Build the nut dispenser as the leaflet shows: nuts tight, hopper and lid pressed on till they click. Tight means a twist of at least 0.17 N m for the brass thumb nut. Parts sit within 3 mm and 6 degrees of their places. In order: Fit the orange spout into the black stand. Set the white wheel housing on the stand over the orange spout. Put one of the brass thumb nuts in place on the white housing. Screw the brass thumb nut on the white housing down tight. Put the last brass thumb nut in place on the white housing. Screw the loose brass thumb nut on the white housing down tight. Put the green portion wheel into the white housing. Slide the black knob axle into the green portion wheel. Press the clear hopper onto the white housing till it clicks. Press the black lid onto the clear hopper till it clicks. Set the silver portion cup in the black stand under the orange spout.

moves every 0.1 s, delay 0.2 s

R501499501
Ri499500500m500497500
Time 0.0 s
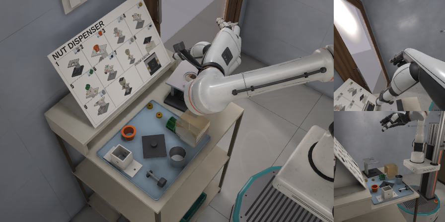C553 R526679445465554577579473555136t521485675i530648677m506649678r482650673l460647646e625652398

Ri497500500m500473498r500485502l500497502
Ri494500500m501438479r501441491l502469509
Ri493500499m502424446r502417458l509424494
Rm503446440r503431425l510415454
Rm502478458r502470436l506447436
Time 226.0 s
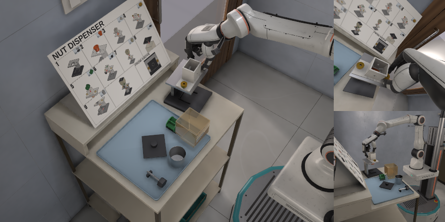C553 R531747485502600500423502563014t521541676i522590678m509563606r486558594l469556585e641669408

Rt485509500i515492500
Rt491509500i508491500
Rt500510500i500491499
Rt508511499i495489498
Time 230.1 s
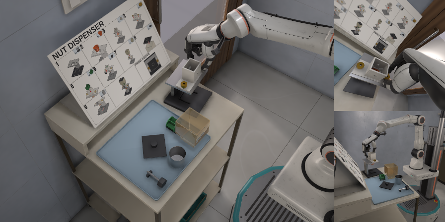C553 R531747485502600500423502563015t521540676i522591678m509563606r486558594l469556585e641669408

hold
Ri499501500m500499499r500499500l500499500
Rr500499499l501499500
R501499500500499500500
R501500500499493500500t500503500i500498500m499500499r500500498l501500499
R501500500499486500500t500501500i500500501m499500500r499500500
R501500500500483500500t500502500i500498500r500500499
R501500500500483500500t500499500i500501500r500500501
R501500500499490500500i499501500
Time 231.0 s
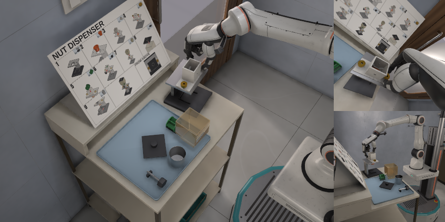C553 R531747485503600500414502551014t521542676i522591678m509562605r486557593l470556584e640669409

R500500500499497501500
hold
Ri500501500
hold
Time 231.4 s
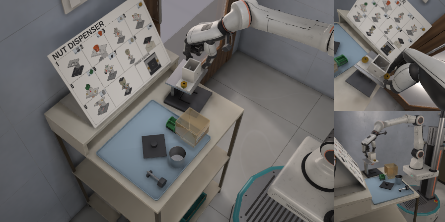C553 R531747485502600499408502540015t521541676i522591678m509562605r486557594l470556584e639670410

Rm499500500
Rt500501500i501498500
Rt500503500i501496500
Ri501496500
Rt500503500i501496500
Rt500503500i501496500m499500500
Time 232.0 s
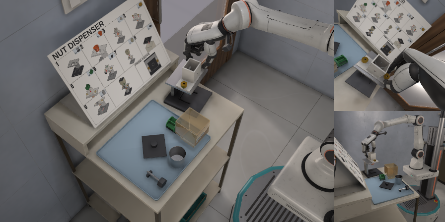C553 R531747485502600499408502540012t521543676i523589678m508562605r486557594l470556584e640670410

Ri501496500
Rt500498500i500495500
Rt500502500i499497499m501500500r500500499
Rt501507498i500493497m501500496r500500496l500500497
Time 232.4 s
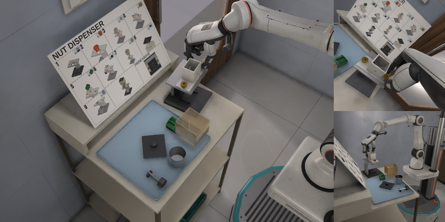C553 R531747485502600499408502540009t521543676i524586679m507562605r486557594l470556584e640670410

Rt501511497i501490496l501500496
Rm500500495r500500496
Ri500490497m501500496r500500496l501501496
Rm501500496r500500496
R502500500t501509498m501500496r500501496l500501497
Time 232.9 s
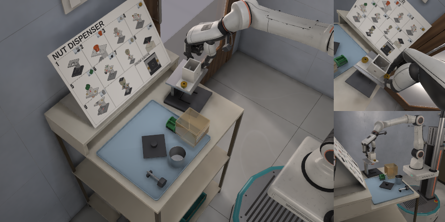C553 R531747485502600499408502540007t521545676i524585678m508562600r486557589l470556580e639670410

Rm500500496r500501496l500501497
Rm500500496r500501496l500501497
R502500500m500500496r500501496l500501497
Rm500500496l500501497
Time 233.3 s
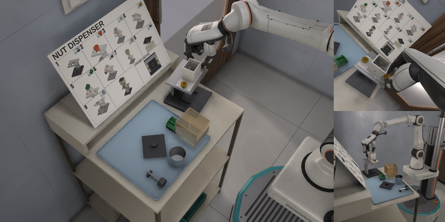C553 R531747485502600499408502540007t521546676i522585678m509563596r486557585l470557576e640670410

Rm500501496r499502498l500501498
Rt501511497i502487496
R502500500500501499500t502515496i503483495r499502499
R502500500500503499500t502516495i503482494r500502499
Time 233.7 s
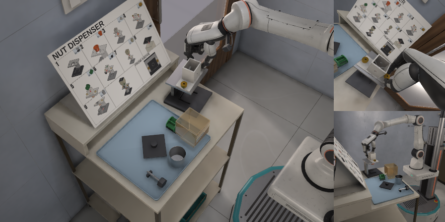C553 R531747485502600499408502540007t521546676i522585678m509563590r486559580l469559573e640670410

R502500500500506500500
R502501500500510500500
R502500500500512500500m500500499
R502500500501512500500
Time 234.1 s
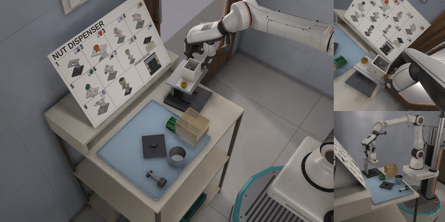C553 R531747485502600499411502546007t520547676i523585678m509564590r486561580l469559572e640669410

R502500500501512500500
R502500500500512499500
R502500500500512499500
R503501500500512499500t508516496
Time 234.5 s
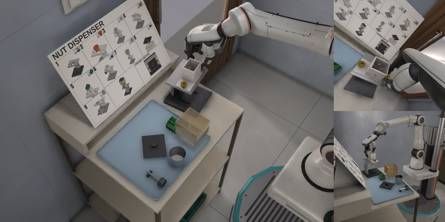C553 R531747485501600499420502560007t517546675i523585678m509564589r486561580l469559572e641669408

R503501500501509500500
R503501500501506500500
R503501500500505499500
R502501500500505499500t510516496
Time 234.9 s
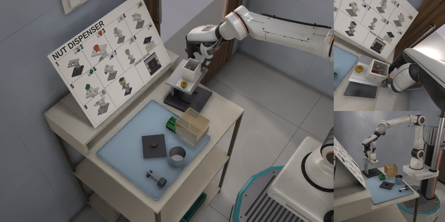C553 R531747485501600499431501572007t516546675i524585678m509564589r486561580l469559572e641669408

R502501499500504499500
R501501498500504500500
Ri502483495
hold
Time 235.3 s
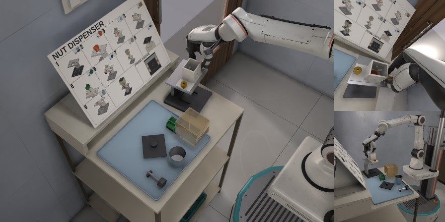C553 R531747486502600500435501576007t518546676i523585678m509564589r486561580l469559572e641669408

hold
R500501498499495500500t505508498i501491497
R500501498499490500500t500499500i500500499
R500501498500488500500i500501500
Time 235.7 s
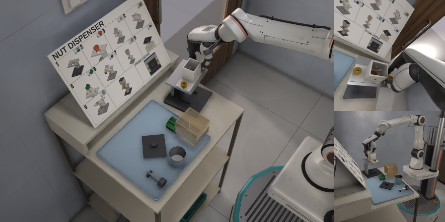C553 R531747486502600500436501577007t518546676i523585678m509564589r486561580l469559572e641669408

R500501497500489500500t500498500i500501500
R500501498499493500500t500498500i500501500
Rt500497500i500501500
Rt500498500i500502500
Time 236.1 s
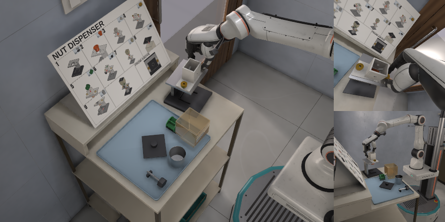C553 R531747485502600500424502565010t518545676i522589678m509564589r486561580l469559572e641669408

R500501498500500500500
hold
hold
R501501500i501501500
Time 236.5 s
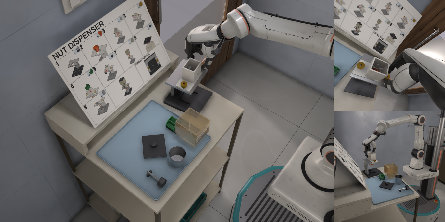C553 R531747485502600499423502564013t518542676i522589678m509564589r486561580l469559572e641669408

R501501501
hold
Ri500501500
hold
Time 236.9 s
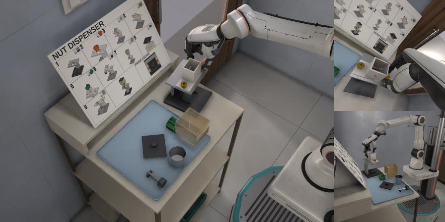C553 R531747485502600499423502564013t518542676i523590678m509564589r486561580l469559572e641669408

Rr501500500l499500500
Ri499501500
hold
Rt504501501i499501501m499498517r499496514l502496512
Rt504503501i499499501
Ri499498501
Rt501504500i500496500
Rt501502499i500498499
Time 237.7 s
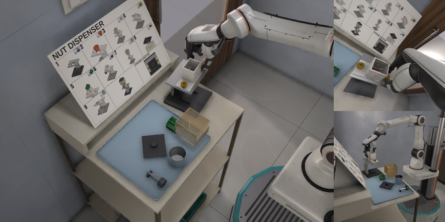C553 R531747485502600499423502564010t521543676i522589678m509561602r486557591l470555582e641669408

Rt501507498i501493498m500500497r500500498l500501498
Rt501513496i501488496m500499495r500500496l501501496
Rt501515496i502486496m500500495r500500496
R501501500m500500495r500500496l501501496
Rm500500495r500500496l501501497
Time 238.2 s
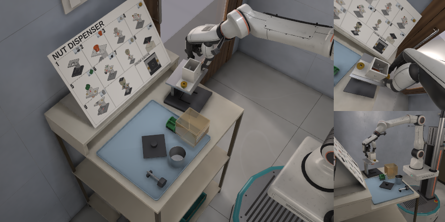C553 R531747485502600499423502564007t521546676i522587678m509561602r486557591l470556581e641669408

Rm500500496r500501496l501501497
Rm500500496r500501496l500501497
Rm500500496r500501496l500501497
Rm500500496r500501496l500501497
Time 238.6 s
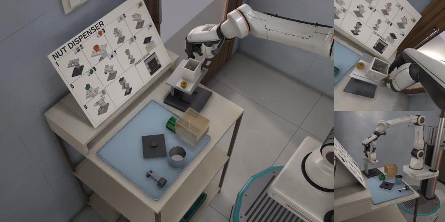C553 R531747485502600499423502564007t522546676i523587678m509562596r486557586l470557577e641669408

Rm500500496r499501497l500501497
hold
Rm500502498r499502498l500501498
hold
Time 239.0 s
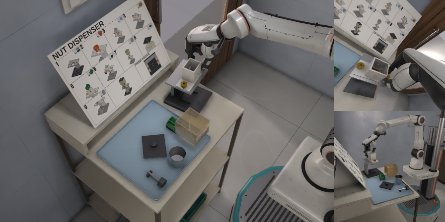C553 R531747485502600499423502564007t522546676i523587678m509562591r486558581l469559573e641669408

hold
Rt501508498i501492498m500499502r500499502l500499502
Rt500496500i500504500m500498504r500498504l501499503
Rt498495500i502505500m500499505r500498504l501499504
Rt492497500i508503500m500500504r500499504
Rt485503500i513498500m500500503l501500502
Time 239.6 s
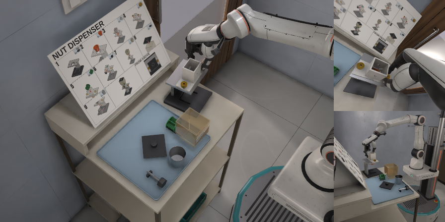C553 R531747485502600499423502564010t522544676i523588677m509562593r486558583l469558574e641669408

Rt484508500i515493500m500500503r500500502l501500502
Rt490509500i510492500r500500502
Rt500511499i502491499m500500502
Rt508515498i495488497r500500502l500499501
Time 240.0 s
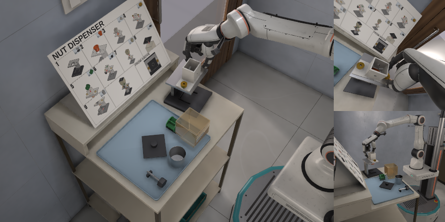C553 R531747485502600499423502564008t507545676i536587677m509562597r486558586l469558577e641669408

Rt512518497i492485496m500500501
Rt515514499i494489497m500500501l500500501
Rt513514498i494490497
Rt512514497i494491496r500500501
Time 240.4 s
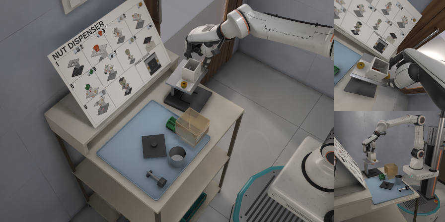C553 R531747485502600499423502564001t507548677i537579678m509562599r486558588l469557579e641669408

Rt511515495i494491495m500500501
Rt512516494i494491495
Rt512517494i493490495
Rt512518494i493489496l501500501
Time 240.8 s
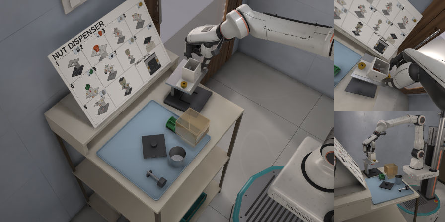C553 R531747484502600499423502564004t513546678i533581677m509562600r486558589l469558579e641669408

Rt512519494
Rt512520494i498487496
Rt506502498i497504500
Rt506499499i497507500
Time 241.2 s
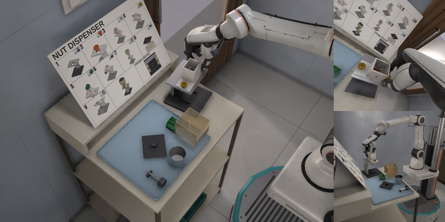C553 R530747484502600499422502563009t517543677i525584678m509562600r486558589l470558580e641669408

Rt504499499
Rt496500499i503504500
Rt487502500i511500500
Rt482506500i516495500
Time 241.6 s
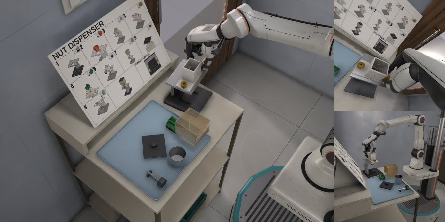C553 R531747485502600499423502563012t523542676i523589677m509562600r486558589l470558580e641669408

Rt485509500i514492500
Rt495510500i506491500
Rt505513499i497489498
Rt512517497i493486496
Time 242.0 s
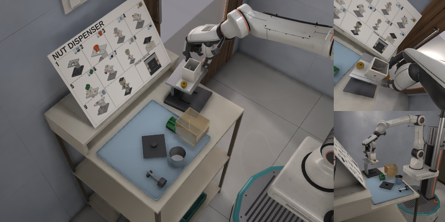C553 R531747485502600499423502564004t503547677i540583677m509562600r486558589l470558580e641669408

Rt515514499i493489497
Rt514514498
Rt512514497i494490496
Rt511515495
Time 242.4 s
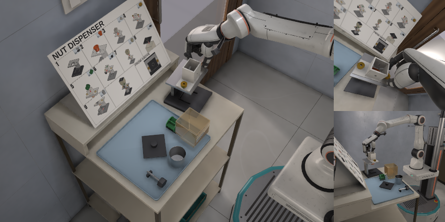C553 R531747485502600499423502564002t508548678i537579677m509562600r486558589l470558580e641669408

Rt511515495i493491495
Rt512516494i493490495
Rt512518494i493490495
Rt512519494i494488496
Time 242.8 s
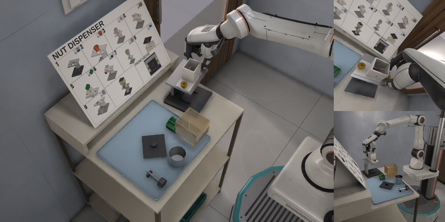C553 R530747484502600499423502563005t514545678i532582677m509562600r486558589l470558580e641669408

Rt512520494
Rt507519494i499487496
Rt506513496i500493497
Rt506503498i499503499
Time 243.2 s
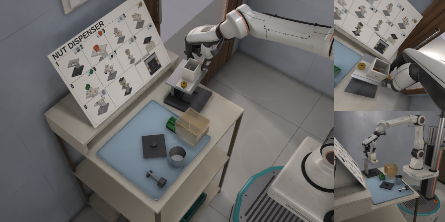C553 R530747484502600499422502563009t518543677i523584678m509562600r486558589l470558580e641669408

Rt506499499i498507500
Rt505499499
Rt501500500
Rt499500500i500502501
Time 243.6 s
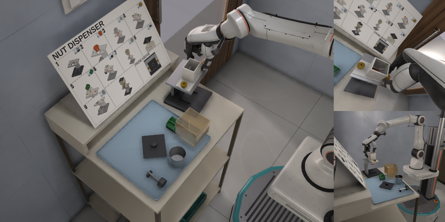C553 R531747485502600499423502563013t523541676i522589677m509562600r486558589l470558580e641669408

Rt498500500
Rt501500500i500501500
Rt499500500i499502500m500500503r500500502l500499502
Rm500499505r500500503l501498504
Ri499504501m500500505r500500504
R501500500500496500500t500505499i500498500m500500501r500500501
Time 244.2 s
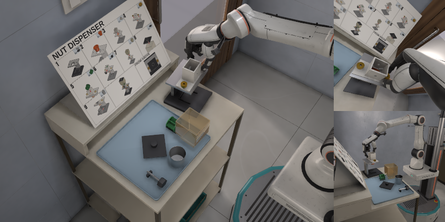C553 R531747485502600499423502564013t522541676i522590677m509562602r486557591l470557581e641669408

R500500500500490500500t501511497i501492498m500500496r500500496l500501497
R500501501500486500500t501514497i501488497l501500496
R501500501500485500500t500496501i499504501m499500502r500500502l500500502
R501500500500486500500t499494502m499500503r500500503l500500503
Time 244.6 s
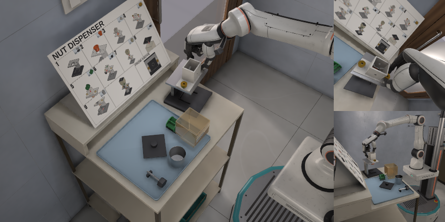C553 R531747485502600500415502553008t522545675i522587677m509561601r486557590l470556581e641669409

R500500500500486500500i499506502m500500503r500500503l500500503
R500501500499486500500t499495501i499505501m500501502r500500501
R501501500499486500500t499500500i499504501
R501502500499490500500
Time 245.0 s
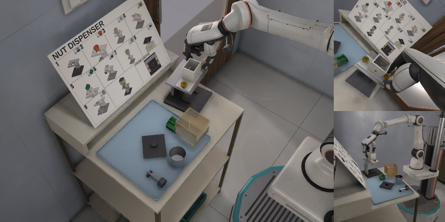C553 R531747485502600500407502536015t522540677i522591678m509561604r486557593l470556584e640670410

Rm499500500
Rt500501500i500502501
hold
hold
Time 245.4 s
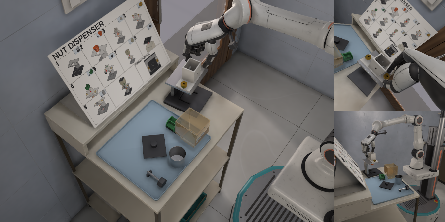C553 R531747485502600500403502525015t521541677i522593679m508562605r486557594l470556584e638670413

R500502499500500499500i500502500m499500500
Ri500501500
hold
Ri500501500m499500500
R502503499m498500500
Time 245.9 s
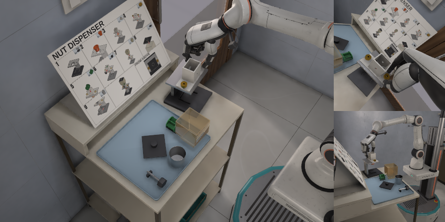C553 R531747485502600500403502525015t521541677i522592678m508562605r486557594l470556584e638670413

Ri500501500
Ri500501500
Ri501500500
Rm498500500
hold
Ri501500500m498500500
Rt501503500i499501500m499500500
Rt500506500i499497500m500499500
Rt500506500m501499500
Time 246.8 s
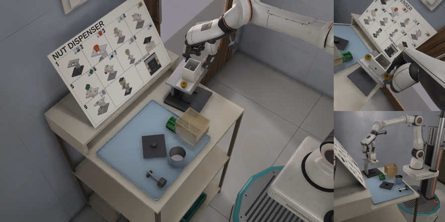C553 R531747485502600500403502525014t521541677i525592678m505562606r486557594l470556584e638670412

Rt500507500m502500499
Rt500501499i499495499
Ri499495500
Ri499496500m501500501
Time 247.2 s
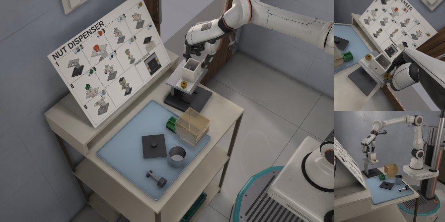C553 R531747485502600500403502525008t521546677i524589678m507562605r486557594l470556584e638670412

Rt501507499i499499499m501500500
Rt501512498i500496498m501500496r500500497l500500497
Rt502515497i501492497r500500496l501500496
Ri500491497m501500495r500500496
Rt501512497i500490497m501500496r500500496l501501496
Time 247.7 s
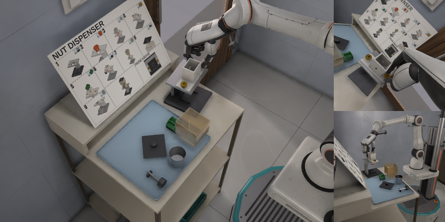C553 R531747485502600500403502525006t521548677i523587678m509562602r486557591l470556582e638670412

Rm500500496r500500496
Rm500500496r500501496l501501497
Rm500500496r500501496l500501497
Rm500500496r500501496l500501497
